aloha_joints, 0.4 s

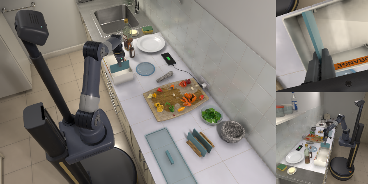R joints -53 45 67 0 68 53, 382 434 139, 0 1 -100, -1 100 1, 3. Torso joints 580. Base. Camera 117 -714 1226, 21 60 -77, 93 -37 -4
[-0.931, 0.781, 1.165, 0.002, 1.184, 0.918, 0.03, 0.580, 0.000, 0.000, 0.000]

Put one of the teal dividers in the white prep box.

[-0.931, 0.837, 1.201, -0.002, 1.094, 0.917, 0.00, 0.580, 0.000, 0.000, 0.000]
